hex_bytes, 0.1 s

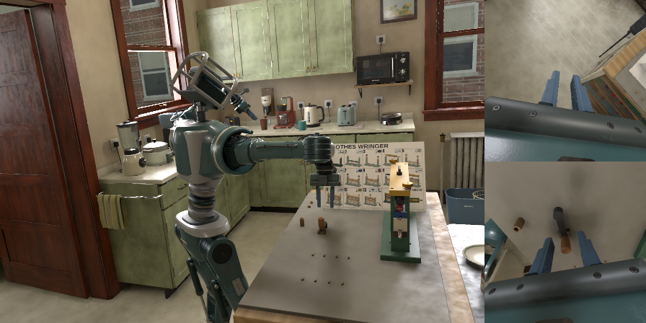R 273 544 1436, -8 97 -23, 93 -1 -36, 39. L 40 269 2160, 62 76 20, 30 1 -95, 20. Base. Camera 655, -2 23 97, 100 10 0

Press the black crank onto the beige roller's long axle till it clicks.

82C7E0853800800800A63800800800800800800D1B800800800
